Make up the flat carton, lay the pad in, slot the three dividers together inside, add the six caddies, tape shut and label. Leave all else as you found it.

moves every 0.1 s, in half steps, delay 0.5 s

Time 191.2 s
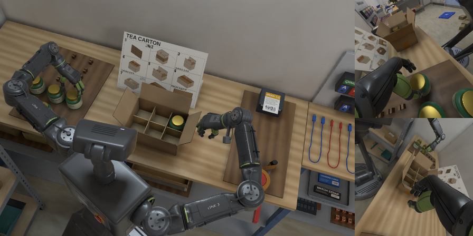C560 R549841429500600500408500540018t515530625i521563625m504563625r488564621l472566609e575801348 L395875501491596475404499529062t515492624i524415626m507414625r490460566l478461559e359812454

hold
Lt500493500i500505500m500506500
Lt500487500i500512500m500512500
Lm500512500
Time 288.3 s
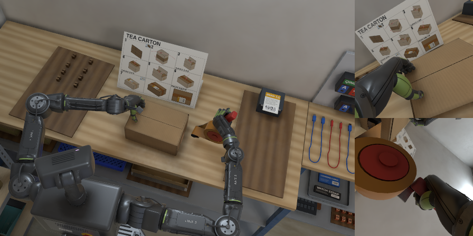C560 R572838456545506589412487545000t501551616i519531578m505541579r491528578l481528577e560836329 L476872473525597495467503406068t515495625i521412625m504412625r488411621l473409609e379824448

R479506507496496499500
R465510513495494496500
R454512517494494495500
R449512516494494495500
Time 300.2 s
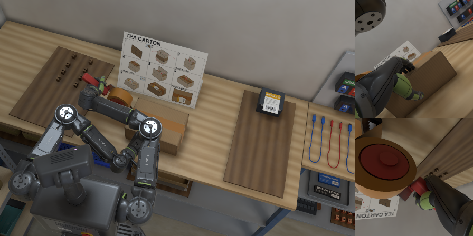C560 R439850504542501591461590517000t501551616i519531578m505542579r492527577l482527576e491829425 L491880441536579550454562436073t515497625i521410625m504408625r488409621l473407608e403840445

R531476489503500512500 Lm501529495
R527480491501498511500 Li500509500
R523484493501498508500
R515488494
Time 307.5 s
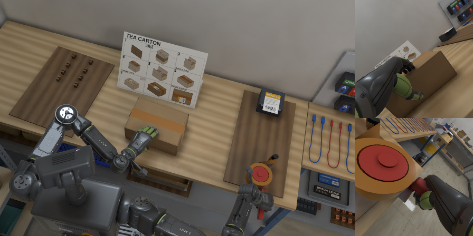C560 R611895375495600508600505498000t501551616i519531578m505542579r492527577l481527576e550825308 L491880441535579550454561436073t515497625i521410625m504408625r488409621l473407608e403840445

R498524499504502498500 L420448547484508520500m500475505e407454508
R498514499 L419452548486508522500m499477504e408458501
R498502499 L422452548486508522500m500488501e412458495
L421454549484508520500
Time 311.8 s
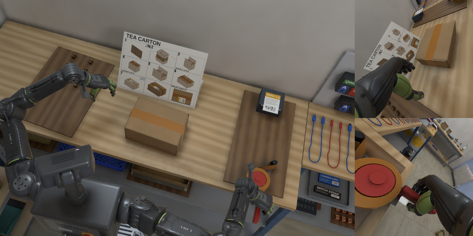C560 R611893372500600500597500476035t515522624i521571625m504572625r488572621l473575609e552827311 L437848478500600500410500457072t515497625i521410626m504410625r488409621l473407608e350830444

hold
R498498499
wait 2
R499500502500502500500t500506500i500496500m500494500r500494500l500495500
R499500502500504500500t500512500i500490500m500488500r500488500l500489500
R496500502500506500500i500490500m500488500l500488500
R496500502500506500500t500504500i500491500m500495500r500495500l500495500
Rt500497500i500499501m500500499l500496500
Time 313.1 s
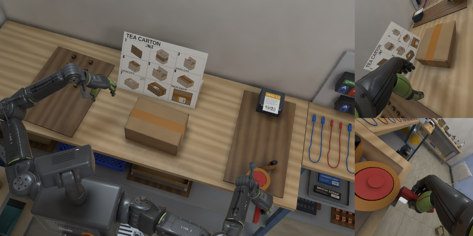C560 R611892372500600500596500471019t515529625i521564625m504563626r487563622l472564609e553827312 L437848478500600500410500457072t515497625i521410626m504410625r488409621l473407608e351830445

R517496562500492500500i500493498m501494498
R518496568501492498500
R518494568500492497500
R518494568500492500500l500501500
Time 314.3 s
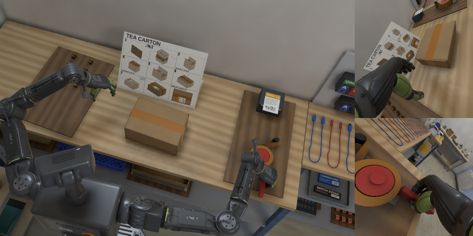C560 R620892403499600500599501483017t516531624i521564625m504562625r487561621l473561609e562843336 L437848478500600500410500457072t515497625i521410626m504410625r488409621l473407608e350830444

R501496506
hold
hold
hold
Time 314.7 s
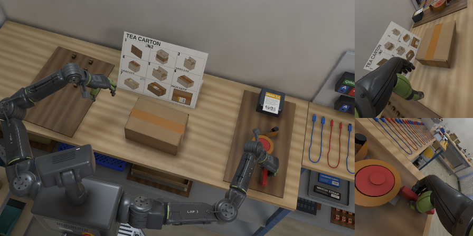C560 R624892416499600500599501488017t516531624i521564625m504562625r487561621l473561609e562850350 L437848478500600499410500457072t515497625i521410626m504410625r488409621l473407608e350830444

hold
R497494498
hold
hold
hold
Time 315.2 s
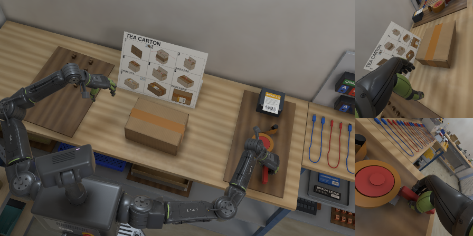C560 R625892417500600500599500488017t515531624i521563625m504562625r487561621l473561609e562851353 L437848478500600500410500457072t515497625i521410626m504410625r488409621l473407608e350830444

R498488499t499508498i500496499m500497499r500499500
R497474500t501500500i500499500m500499500r500499500
R497442500t500498500i500502500m500502500r500502500l500502500
R496412502500498500500t500496500i500505500m500505500r500505500l500505500
R490404520502488497500t499491499i500511500m500508499r500509500l499513501e501476524
R483416545502476494500t499491500i500509500m500511500r500510500l500514500
R475444567505466491500m500508500r500509500
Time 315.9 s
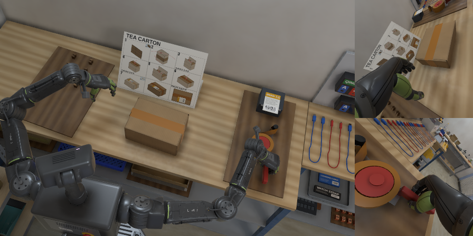C560 R625891417500600500599500488017t515531624i521564625m504562625r487561621l473561609e562851353 L437848478500600500410500457072t515497625i521410626m504410625r488409621l473407608e350830444

R472470585506458489500
R468484592507452488500m500501500
R467486594507452488500
R467486594509452489500
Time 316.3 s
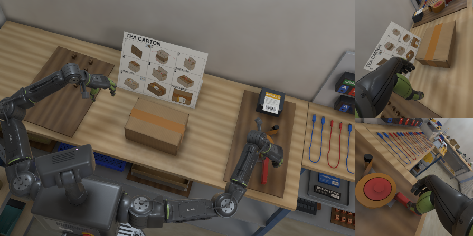C560 R624875419501600501600499492027t515526624i521569625m504567625r487566621l473566609e562847356 L437848478500600500410500457072t515497625i521410626m504410625r488409621l473407608e350830444

R467484594509452489500
R468484592510452487500
R468486592510454487500
R468486592508454486500e485492549
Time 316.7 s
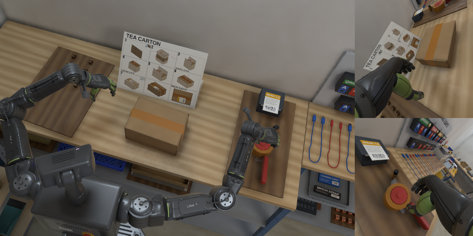C560 R618867439508599507596490526041t515519624i521574625m504575625r487575621l473577609e561847362 L437848478500600499410500457072t515497625i521410626m504410625r488409621l473407608e350830444

R468486592507452488500e477492556
R470484591509452489500e469492565
R471486589509454489500e462482574
R475486577507462488500
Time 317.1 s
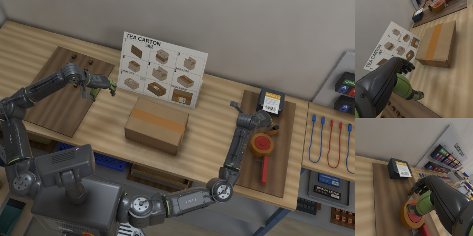C560 R612865458512598515582482554041t515519624i521574625m504575625r487575621l473577609e559848371 L437848478500600500410500457072t515497625i521410626m504410625r488409621l473407608e350830444

R482488559506470489500
R489492530504482495500
hold
hold
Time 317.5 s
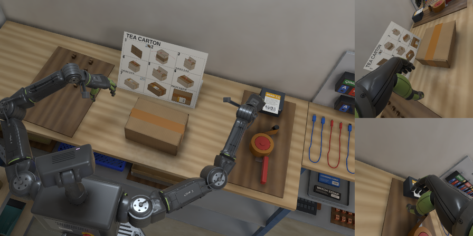C560 R606862479513596525556472578041t515519624i521574625m504575625r487575621l473577609e554847383 L437848478500600500410500457072t515497625i521410626m504410625r488409621l473407608e350830444

hold
hold
hold
R494498498
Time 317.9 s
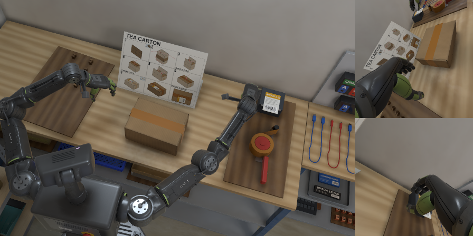C560 R602861492512594531535466587041t515519624i521574625m504575625r487575621l473577609e545840396 L437848478500600499410500457072t515497625i521410626m504410625r488409621l473407608e350830444

hold
R495498496
hold
hold
hold
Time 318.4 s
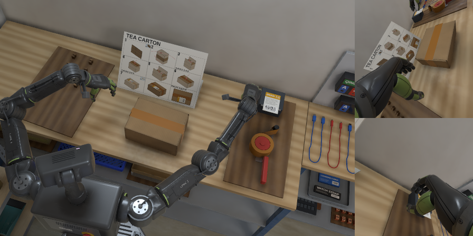C560 R602861492512594532535466587041t515519624i521574625m504575625r487575621l473577609e545840396 L437848478500600500410500457072t515497625i521410626m504410625r488409621l473407608e350830444

B502496497
B508485489
B516472479
B521463472
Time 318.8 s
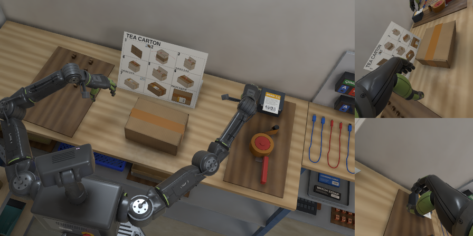C560 R602861492512594532535466587041t515519624i521574625m504575625r487575621l473577609e546841396 L437848478500600500410500457072t515497625i521410626m504410625r488409621l473407608e350830444

L516500500500500503500 B521461471
B517469477
B509484488
hold
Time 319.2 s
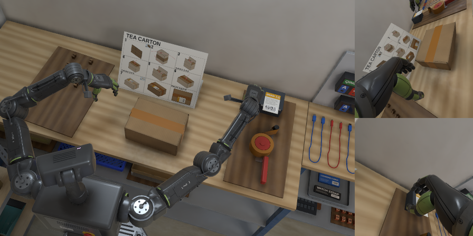C560 R605860490514594532536466587041t515519624i521574625m504575625r487575621l473577609e549841395 L440848478501600500409501458072t515497625i521410626m504410625r488409621l473407608e354830446

hold
hold
L509502502
hold
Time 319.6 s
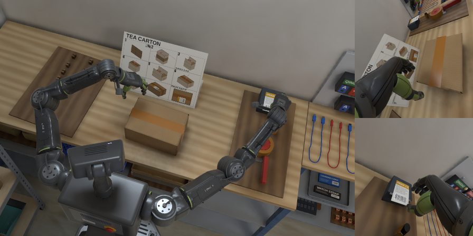C560 R636863481514594530544467584041t515519624i521574625m504575625r487575621l473577609e569841390 L471849482499600499406499466072t515497625i521410626m504410625r488409621l473407608e379829457

hold
hold
hold
hold
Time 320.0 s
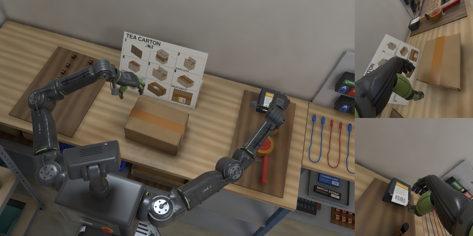C560 R634859480516594530543466583041t515519624i521574625m504575625r487575621l473577609e570841389 L468848482500600500406500466072t515497625i521410626m504410625r488409621l473407608e379830457

hold
Rt500499500i500503501
Rt500491501i500511502m500507501r501492497l500497500
Rt500480501i501519502m501518502r501477484l503480495
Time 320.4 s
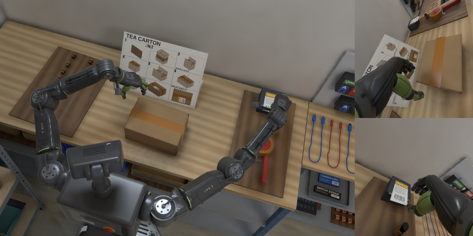C560 R636861480515594530544466583041t515519624i521574625m504575625r487575621l473577609e570841389 L470848482500600500406499466072t515497625i521410626m504410625r488409621l473407608e381829457

Rt501474500i502526499m502527501r502465460l506465478
Rt501479498i502518498m502525499r502475453l506467460
Rt500486497i502512497r501489463l503482461
Rt500494498l500496473
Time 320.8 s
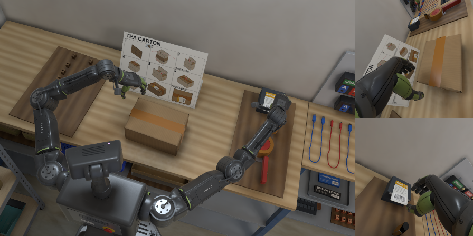C560 R636861480515594530544466583042t515519624i521576625m504575625r487575621l473577609e570841390 L470848482500600500406500466072t515497625i521410626m504410625r488409621l473407608e381829457

Ri500503499r500500494l500500488
hold
Rr501500498l501500498
hold
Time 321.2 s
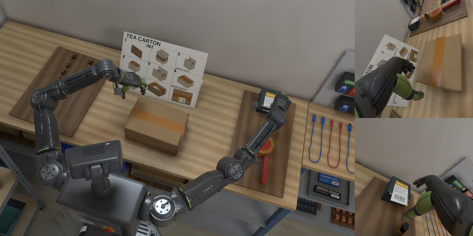C560 R635861480515594530544466583096t515492624i523602625m506603626r490540578l479539579e570841390 L470848482500600500406500466072t515497625i521410626m504410625r488409621l473407608e381829457

Rt500511502i500492502m500494500l500501499
R495504496505500497500t500518502i500484502m500488500
R494512495512500494500i500485501m500488500
R492520491517500491500t500512500i500490500m500488500
R491522493520500490500t500510500i500491500m500488500
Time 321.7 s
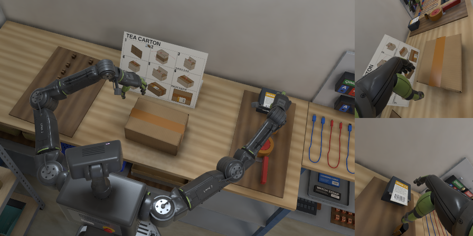C560 R635861480515594530544466583096t515488623i524606624m506606625r490540566l479538560e570841390 L470848482500600500406500466072t515497625i521410626m504410625r488409621l473407608e381829457

R489526491521500489500t500513500i500490500m500488500
R491526493521500489500t500513500i500490500m500488500
R491526493521498489500t500510500i500490500m500488500
R491526493521498489500t500509500i500488500m500488500
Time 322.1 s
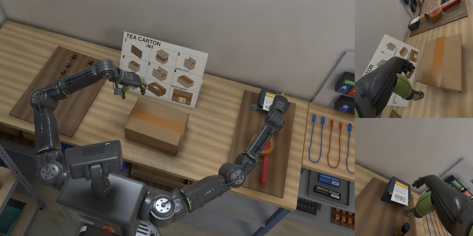C560 R635863480518592536543460581073t515504625i523590626m506595625r491540566l478539559e572845385 L470848482500600500406500466072t515497625i521410626m504410625r488409621l473407608e381829457

R491526493521500489500t500499500i500498500m500498500
R492526494521500489500t500505499i500496499m500497499r500501499l501500499
R495528506521500489500i500496500m500495500r499500500l501500500
R501530518520500490500t500504499i500495499m500496499
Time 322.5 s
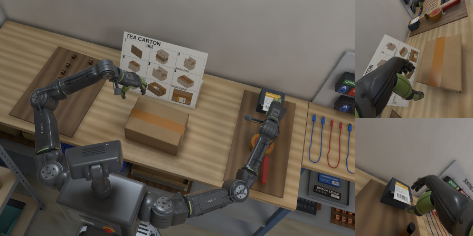C560 R634869479526583549539444574047t515518625i523579626m506580625r491540566l478539559e577857373 L470848482500600500406500466072t515497625i521410626m504410625r488409621l473407608e381829457

R502524530513500493500t500506499i500495499m500497499r500500498l500500498
R505514532507500495500t500501501i500498500m500498500r500500501l500500501
R503504528t500501500i500498500r500501500l500500501
R508496516t500504499i500497500m500496500r500501498l500500499
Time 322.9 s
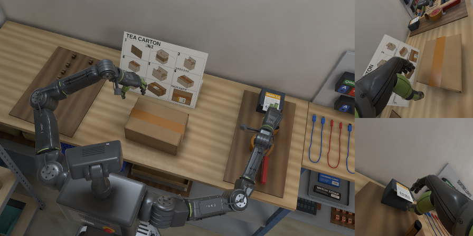C560 R633874478532572562533430564035t515523624i523572626m506573625r491540565l479539559e577864366 L470848482500600500406500466072t515497625i521410626m504410625r488409621l473407608e381830457

Rt500499500i500501500m500499500r500500501l500500501
R501494498
Ri500502500r500500502l500500501
hold
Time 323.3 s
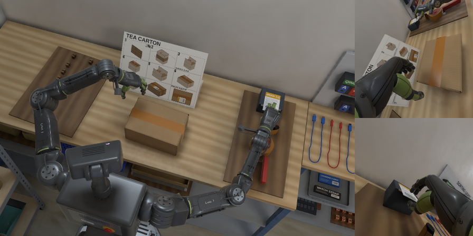C560 R634879484535565568530424558025t515528624i523567625m506569624r490540565l479539558e575866371 L470848482500600500406500466072t515497625i521410626m504410625r488409621l473407608e381830457

R496498499500500500500t500504500i500496500m500496500
hold
Rt500505500i500496500m500496500
Rt500504500i500495500m500496500
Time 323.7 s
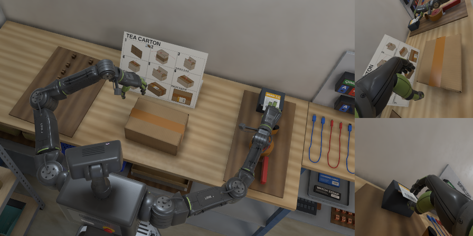C560 R636879487535564568529424557024t515528624i523567625m506566625r490540566l479539560e575859374 L470848482500600500406500466072t515497625i521410626m504410625r488409621l473407608e381829457

Rt500503500m500496500
Rt500504500i500496500m500496500
Rt500504500i500495500m500496500
Rt500504500i500495500m500496500
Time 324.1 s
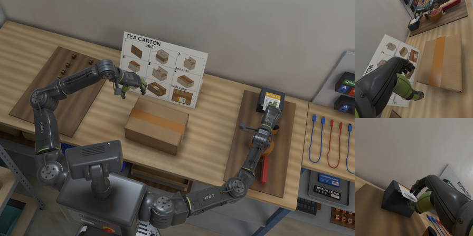C560 R636879487535564568530423557019t515530624i523564625m506563625r490541566l478539560e575859375 L470848482500600500406500466072t515497625i521410626m504410625r488409621l473407608e381829457

R496494499t500504500i500495500m500496500
Rt500504500i500495500m500496500
Rt500504500i500495500m500495500
R495490496t500504500i500498500m501500500
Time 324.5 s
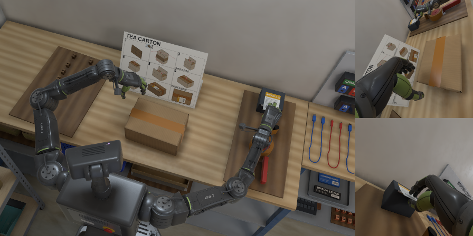C560 R636879487535564568530423557010t515534624i524559625m506559625r490541566l478539560e576859375 L470848482500600500406500466072t515497625i521410626m504410625r488409621l473407608e381829457

R495484493t500503499i499498499m500499499
R491472488t500507497i499496498m500497498r500500498l501500498
R491458483t501508497i499495498m499495498r500500497e496534482
R488446473i499495498l501500497e499532476
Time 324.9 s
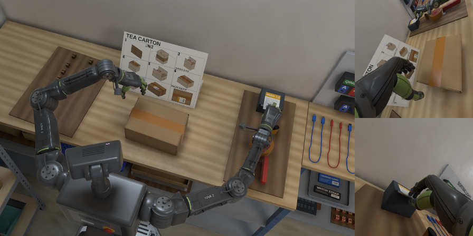C560 R636879487535564568530423557002t515538625i524554626m506555625r490541566l478539560e575859375 L470848482500600500406500466072t515497625i521410626m504410625r488409621l473407608e381829457

R486438466r500500497e505518468
R484424452500500500500r500500497l501500497
R476418443499498502500
R456418440496492502500r500500497l500500498
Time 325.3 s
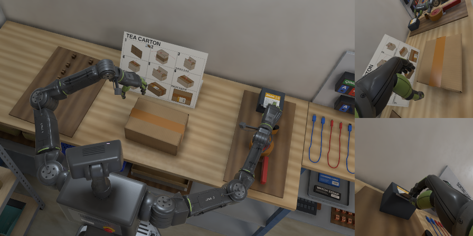C560 R635875486535565568530424557000t515541624i524552625m506554625r490541565l479539559e576861373 L470848482500600500406500466072t515497625i521410626m504410625r488409621l473407608e381829457

R430432443493482502500l500500498
R404458460494472501500
R386484477497462500500r500501497l500501498
R379496486497458500500
